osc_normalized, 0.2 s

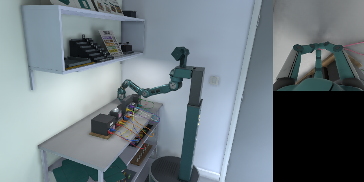R 702 -108 877, 0 0 -100, -99 -13 0, 5, tips 0 -7 149, 8 4 150, -14 8 152. Base. Camera -278 1799 1671, 37 -88 -30, -92 -40 4

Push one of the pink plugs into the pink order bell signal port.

[-0.002, -0.001, 0.130, 0.000, 0.000, 0.000, 1.00, 0.000, 0.000, 0.000, 0.000, 0.000, 0.000, 0.000, 0.000, 0.000, 0.000, 0.000, 0.000]
